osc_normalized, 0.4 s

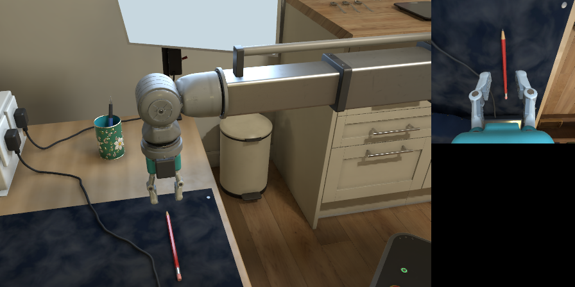R 620 597 844, 0 0 -100, -69 -72 0, 32. Camera 226 1038 1329, 46 -71 -54, -84 -55 0

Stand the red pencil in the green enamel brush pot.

[0.000, 0.000, -0.244, 0.000, 0.000, 0.000, 0.09]
